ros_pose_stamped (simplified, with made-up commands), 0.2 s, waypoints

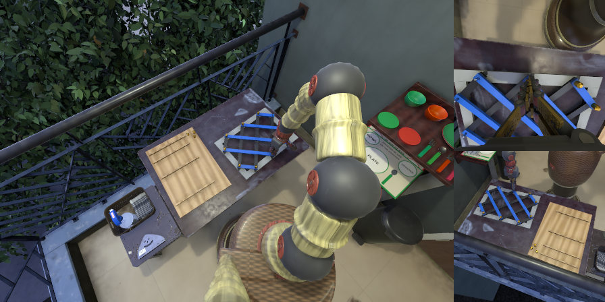R 529 -25 689, -1 0 -100, -77 64 1, 0. Base. Camera 39 198 1683, 42 4 -90, 10 -99 0
pose: {position: {x: 0.5293, y: -0.0246, z: 0.6893}, orientation: {x: 0.427, y: -0.904, z: -0.003, w: 0.002}}
gripper: {position: 0.0000}
base: {forward: 0.0000, left: 0.0000, turn_left: 0.000}

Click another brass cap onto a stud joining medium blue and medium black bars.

pose: {position: {x: 0.5290, y: -0.0243, z: 0.6818}, orientation: {x: 0.427, y: -0.904, z: -0.003, w: 0.001}}
base: {forward: 0.0001, left: -0.0001, turn_left: 0.000}
